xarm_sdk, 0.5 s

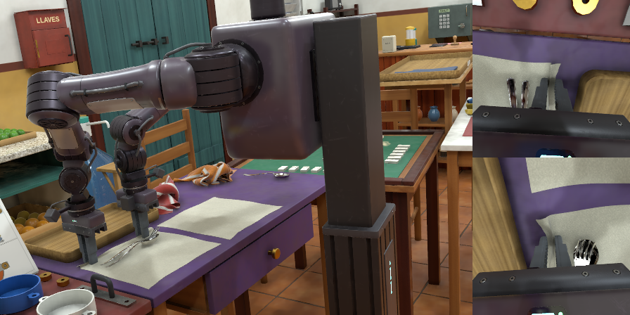R 500 -39 813, 0 0 -100, -99 15 0, 12. L 530 135 813, 0 0 -100, 99 -15 1, 11. Base. Camera -419 1076 1341, 46 -85 -24, -89 -45 -11
right.set_servo_cartesian([499.8, -39.2, 813.1, -179.8, 0.1, -98.4])
right.set_gripper_position(89)
left.set_servo_cartesian([529.7, 135.2, 813.1, 179.7, 0.1, 81.1])
left.set_gripper_position(87)
base.move(0.0, 0.0, 0.0)

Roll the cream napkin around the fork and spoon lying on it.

right.set_servo_cartesian([499.7, -40.4, 810.4, -179.8, 0.1, -98.4])
right.set_gripper_position(52)
left.set_servo_cartesian([529.3, 135.3, 810.3, 179.8, 0.1, 81.1])
left.set_gripper_position(48)
